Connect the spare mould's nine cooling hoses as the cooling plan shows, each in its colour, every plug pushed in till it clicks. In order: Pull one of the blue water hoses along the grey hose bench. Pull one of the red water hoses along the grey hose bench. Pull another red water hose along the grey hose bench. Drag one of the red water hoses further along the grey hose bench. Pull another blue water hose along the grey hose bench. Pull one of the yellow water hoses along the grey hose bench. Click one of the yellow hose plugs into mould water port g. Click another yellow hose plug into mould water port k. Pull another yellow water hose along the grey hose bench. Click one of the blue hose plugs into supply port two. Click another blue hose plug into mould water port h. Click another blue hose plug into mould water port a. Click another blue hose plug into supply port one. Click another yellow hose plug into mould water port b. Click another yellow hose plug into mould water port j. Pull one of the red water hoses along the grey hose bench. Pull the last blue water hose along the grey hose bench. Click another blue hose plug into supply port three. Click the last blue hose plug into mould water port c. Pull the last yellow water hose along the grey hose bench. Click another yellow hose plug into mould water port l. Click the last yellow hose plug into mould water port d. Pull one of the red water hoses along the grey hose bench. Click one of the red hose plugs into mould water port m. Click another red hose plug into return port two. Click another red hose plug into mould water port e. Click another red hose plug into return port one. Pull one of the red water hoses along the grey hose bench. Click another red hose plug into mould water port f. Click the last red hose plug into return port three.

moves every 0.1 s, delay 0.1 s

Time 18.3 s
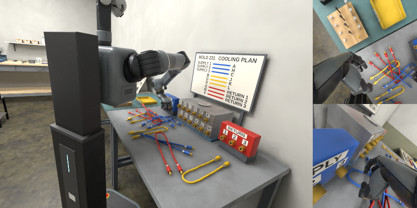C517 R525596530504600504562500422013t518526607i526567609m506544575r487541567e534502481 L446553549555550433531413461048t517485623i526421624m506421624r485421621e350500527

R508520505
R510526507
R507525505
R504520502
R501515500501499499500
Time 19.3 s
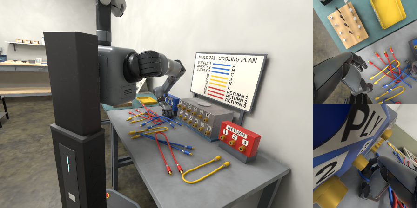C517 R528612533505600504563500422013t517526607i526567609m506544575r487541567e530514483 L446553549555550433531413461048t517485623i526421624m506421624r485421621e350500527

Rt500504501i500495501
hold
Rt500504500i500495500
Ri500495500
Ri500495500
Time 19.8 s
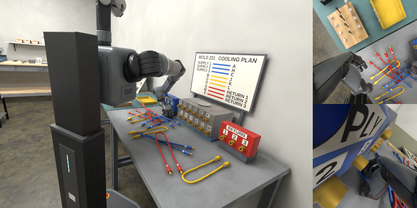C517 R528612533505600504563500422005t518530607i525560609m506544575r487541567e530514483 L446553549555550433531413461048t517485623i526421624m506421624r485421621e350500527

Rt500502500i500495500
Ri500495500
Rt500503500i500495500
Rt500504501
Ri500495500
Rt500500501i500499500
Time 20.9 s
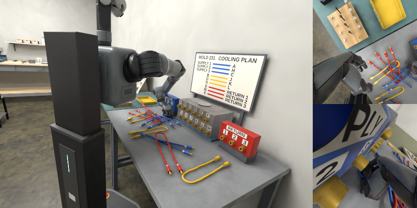C517 R528612533505600504562500422000t517534607i524553608m506544572r487541564e530514483 L446553549555550433531413461048t517485623i526421624m506421624r485421621e350500527

Rm500500497r500500497
Rm500500497r500500497
Rm500500497r500500497
Rm500500497
R500500499m500500497r500501497
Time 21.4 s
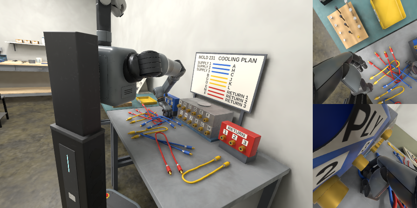C517 R528612533505600504562500422000t517534607i524553608m506544568r487541559e530514483 L446553549555550433531413461048t517485623i526421624m506421624r485421621e350500527

R500497499m500500497
R500491499
R500484500m500501498r500501499
R498479498501500499500t503520489
R495474497502501498500
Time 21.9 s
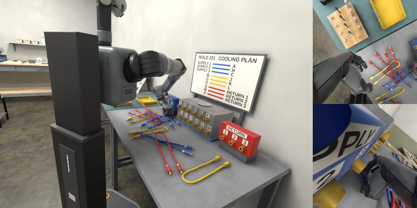C517 R529607533505600504563500422000t517534607i524553609m506545564r487542557e531509483 L446553550555550433531413461048t517485623i526421624m506421624r485421621e350500527

R492469495502501496500
R490466493503501495500e502469497
R488464493504502494500e501469496
R488463493504503494500
R489462493503502495500t503520489i498481486
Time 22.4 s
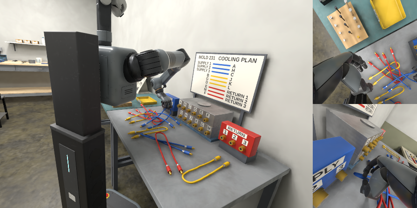C517 R524589530514598511560501420000t517534607i524553609m506545563r486542557e534494480 L446553549555550433531413461048t517485623i526421624m506421624r485421621e350500527

R491461494502502495500
R492461495502503495500
R493462496502503496500t503521489
R494461496502502496500
R494461496502502496500
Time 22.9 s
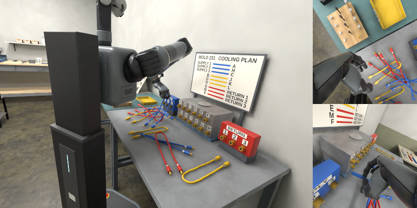C517 R520568527523596516557500418000t517535608i524553609m506545563r486542557e534481476 L446553550555550433531413461048t517485623i526421624m506421624r485421621e350500527

R496461497501502497500
R496461497501502497500t503521488i498480485e492475492
R496461497501503497500e487470492
R495461497501503497500e489474491
R495461497502502496500e487474490
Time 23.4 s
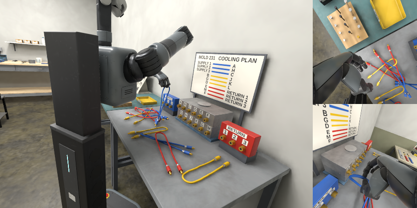C517 R518546525530594519553500415000t517535608i524553610m506545563r486542557e530467470 L446553549555550433531413461048t517485623i526421624m506421624r485421621e350499527

R496462497502502496500e486474489 L500500500
R497461498501502497500e483474489
R497461498501502497500e484476488
R496462497502503497500e488481489
R496464497502503497500e488483489
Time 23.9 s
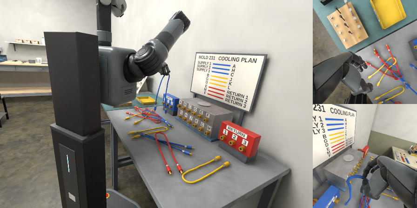C517 R516524524536591521550500414000t517535608i524553610m506545563r486542557e522453463 L446553550555550433531413461048t517485623i526421624m506421624r485421621e350500527

R497467497501502497500e484482490
R497471498501501497500e487486491
R497479499501501498500e492492494
R499486499
R500489499500501499500
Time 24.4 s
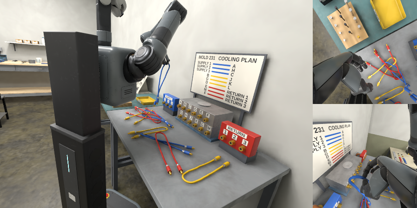C517 R514509522541588522548500412000t517535608i524553610m506545563r486542557e517447459 L446553549555550433531413461048t517485623i526421624m506421624r485421621e350500527

R500490499
R499493500501500499500
hold
hold
hold
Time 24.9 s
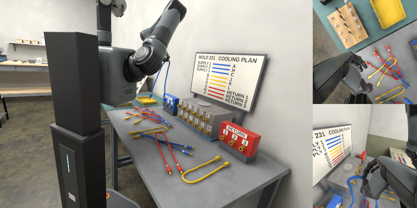C517 R514506522542588523547500412000t517535608i524553610m506545563r486542557e517446458 L446553550555550433531413461048t517485623i526421624m506421624r485421621e350500527

hold
R500500499
hold
hold
hold
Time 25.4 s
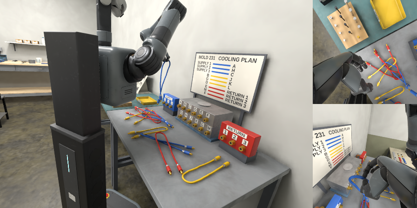C517 R514506522542588523547500412000t517535608i524553610m506545563r486542557e517446458 L446553550555550433531413461048t517485623i526421624m506421624r485421621e350500527

hold
hold
hold
hold
hold
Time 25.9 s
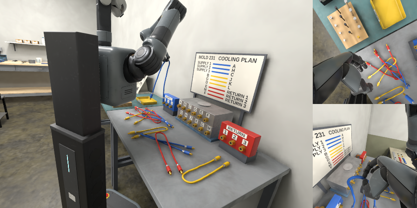C517 R514506522542588523547500412000t517535608i524553610m506545563r486542557e517446458 L446553550555550433531413461048t517485623i526421624m506421624r485421621e350500527

hold
hold
hold
hold
hold
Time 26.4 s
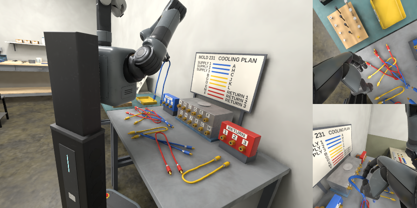C517 R514506522542588523547500412000t517535608i524553610m506545563r486542557e517446458 L446553550555550433531413461048t517485623i526421624m506421624r485421621e350500527

hold
hold
hold
hold
hold
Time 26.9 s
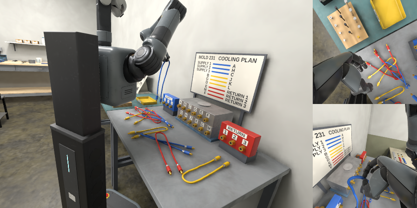C517 R514506522542588523547500412000t517535608i524553610m506545563r486542557e517446458 L446553550555550433531413461048t517485623i526421624m506421624r485421621e350500527

hold
hold
hold
hold
hold
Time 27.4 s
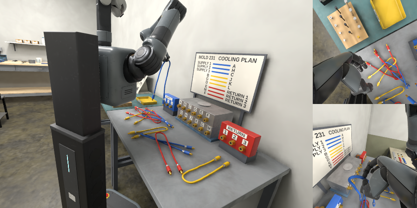C517 R514506522542588523547500412000t517535608i524553610m506545563r486542557e517446458 L446553550555550433531413461048t517485623i526421624m506421624r485421621e350500527

hold
hold
hold
hold
hold
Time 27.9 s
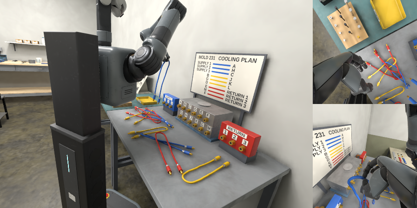C517 R514506522542588523547500412000t517535608i524553610m506545563r486542557e517446458 L446553550555550433531413461048t517485623i526421624m506421624r485421621e350500527

hold
hold
hold
hold
hold
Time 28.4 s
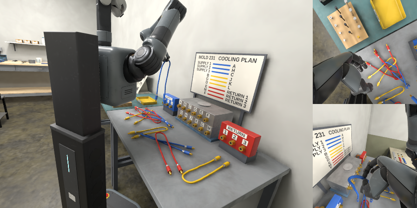C517 R514506522542588523547500412000t517535608i524553610m506545563r486542557e517446458 L446553550555550433531413461048t517485623i526421624m506421624r485421621e350500527

hold
hold
hold
hold
hold
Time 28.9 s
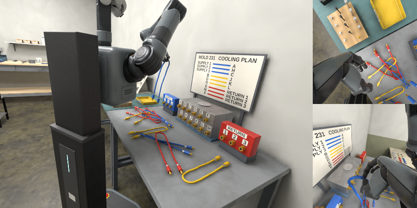C517 R514506522542588523547500412000t517535608i524553610m506545563r486542557e517446458 L446553550555550433531413461048t517485623i526421624m506421624r485421621e350500527

hold
hold
hold
hold
hold
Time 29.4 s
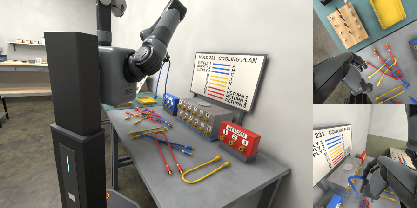C517 R514506522542588523547500412000t517535608i524553610m506545563r486542557e517446458 L446553550555550433531413461048t517485623i526421624m506421624r485421621e350500527

hold
hold
hold
hold
hold
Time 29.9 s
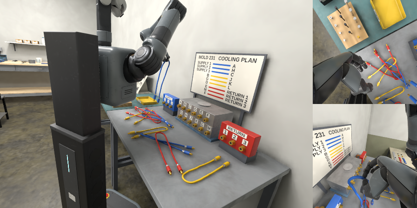C517 R514506522542588523547500412000t517535608i524553610m506545563r486542557e517446458 L446553550555550433531413461048t517485623i526421624m506421624r485421621e350500527

hold
hold
hold
hold
hold
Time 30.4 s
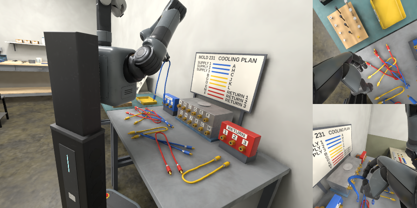C517 R514506522542588523547500412000t517535608i524553610m506545563r486542557e517446458 L446553550555550433531413461048t517485623i526421624m506421624r485421621e350500527

hold
hold
hold
hold
hold
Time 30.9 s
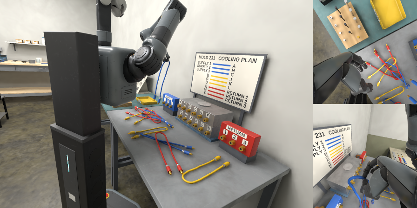C517 R514506522542588523547500412000t517535608i524553610m506545563r486542557e517446458 L446553550555550433531413461048t517485623i526421624m506421624r485421621e350500527

hold
hold
hold
hold
hold
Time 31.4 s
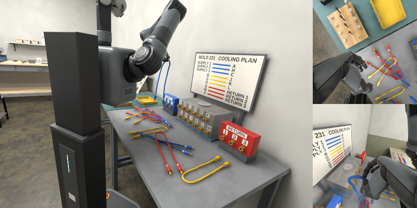C517 R514506522542588523547500412000t517535608i524553610m506545563r486542557e517446458 L446553550555550433531413461048t517485623i526421624m506421624r485421621e350500527

hold
hold
hold
hold
hold
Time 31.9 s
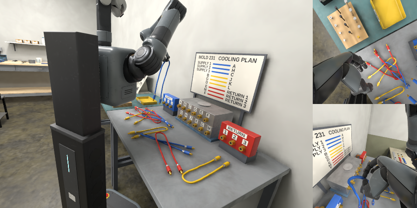C517 R514506522542588523547500412000t517535608i524553610m506545563r486542557e517446458 L446553550555550433531413461048t517485623i526421624m506421624r485421621e350500527

hold
hold
hold
hold
hold
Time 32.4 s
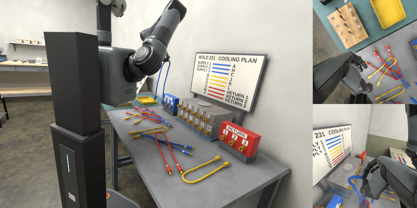C517 R514506522542588523547500412000t517535608i524553610m506545563r486542557e517446458 L446553550555550433531413461048t517485623i526421624m506421624r485421621e350500527

hold
hold
hold
hold
hold
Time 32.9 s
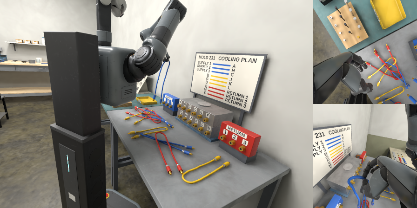C517 R514506522542588523547500412000t517535608i524553610m506545563r486542557e517446458 L446553550555550433531413461048t517485623i526421624m506421624r485421621e350500527

hold
hold
hold
hold
hold
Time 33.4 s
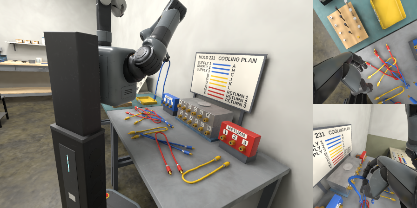C517 R514506522542588523547500412000t517535608i524553610m506545563r486542557e517446458 L446553550555550433531413461048t517485623i526421624m506421624r485421621e350500527

hold
hold
hold
hold
hold
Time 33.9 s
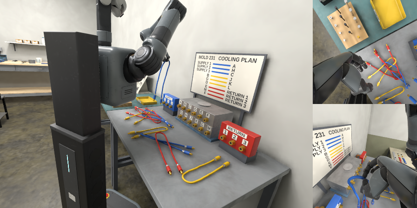C517 R514506522542588523547500412000t517535608i524553610m506545563r486542557e517446458 L446553550555550433531413461048t517485623i526421624m506421624r485421621e350500527

hold
hold
hold
hold
hold
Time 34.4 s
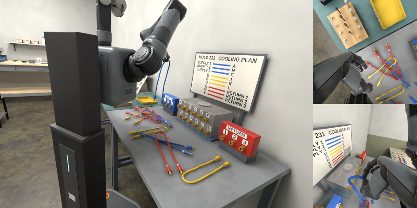C517 R514506522542588523547500412000t517535608i524553610m506545563r486542557e517446458 L446553550555550433531413461048t517485623i526421624m506421624r485421621e350500527

hold
hold
hold
hold
hold
